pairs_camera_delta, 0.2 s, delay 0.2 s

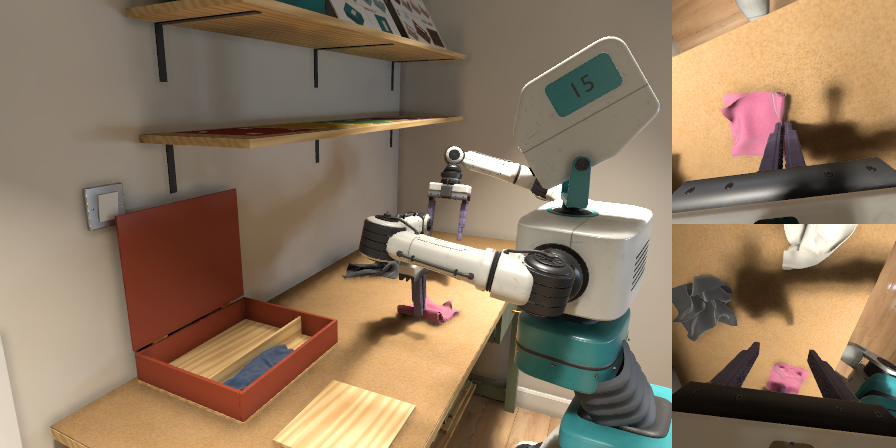R 353 35 1577, -12 99 3, 87 12 -49, 89. L 234 241 1353, 9 93 35, -61 33 -72, 5. Base. Camera 596, -1 -97 -25

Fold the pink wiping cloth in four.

R: position x=+0 y=+0 z=+0 | L: position x=+5 y=-58 z=-7 rotation rx=-2.0 ry=+1.0 rz=+1.7 grip=+1 | base forward=+0 left=+0 turn_left=+0.0
